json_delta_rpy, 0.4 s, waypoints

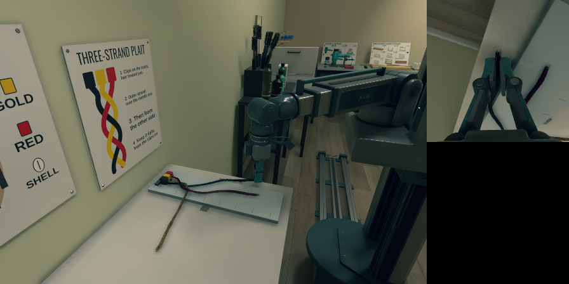R 434 382 814, 0 0 -100, -40 91 0, 5. Base. Camera 314 1060 1271, 34 -83 -43, -93 -37 -2

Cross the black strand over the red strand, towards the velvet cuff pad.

{"arm": {"position": {"x": -15.8, "y": 107.4, "z": 37.8}, "rotation": {"roll": -0.1, "pitch": -0.2, "yaw": -27.5}, "grip": 0.00}}
